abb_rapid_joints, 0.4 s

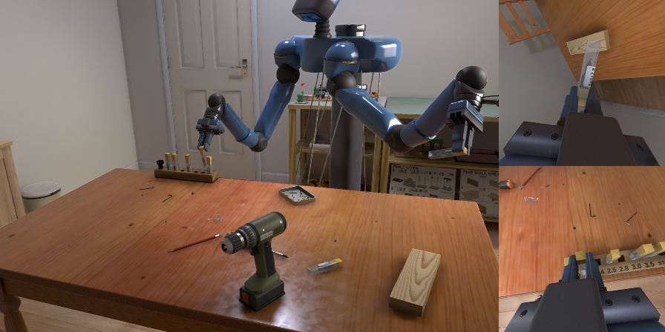R joints -16 29 113 21 -100 -18, 607 17 891, 49 51 -71, 72 -70 0, 17. L joints 93 60 80 37 -107 -153, 178 873 1036, 55 43 -72, -80 2 -60, 17. Torso joints 457. Base. Camera 1093 1603 1367, -38 -87 -32, -91 41 -3
T_ROB_R: MoveAbsJ [-16.0,29.1,112.7,20.9,-100.1,-18.4], vmax, fine, tool0;
T_ROB_R: g_MoveTo 16.6;
T_ROB_L: MoveAbsJ [92.6,60.4,80.4,36.8,-107.4,-153.1], vmax, fine, tool0;
T_ROB_L: g_MoveTo 16.6;
Set_torso [457.0];
Set_base [0.0,0.0,0.0];

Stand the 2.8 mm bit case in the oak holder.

T_ROB_R: MoveAbsJ [-14.2,22.4,115.1,26.0,-86.3,-20.8], vmax, fine, tool0;
T_ROB_R: g_MoveTo 12.4;
T_ROB_L: g_MoveTo 12.7;
Set_base [0.1,0.1,0.0];
